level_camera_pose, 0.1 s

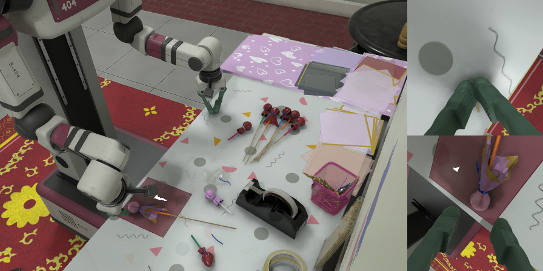R -243 738 557, -2 89 46, -27 44 -86, 37. L -25 799 957, 2 100 -9, -98 0 -19, 0. Camera 813, -5 69 72, 100 7 0
R439684389498589546473544414037 L494700489502600491402500481000

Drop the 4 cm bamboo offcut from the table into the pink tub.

L491700489501600491402500480000
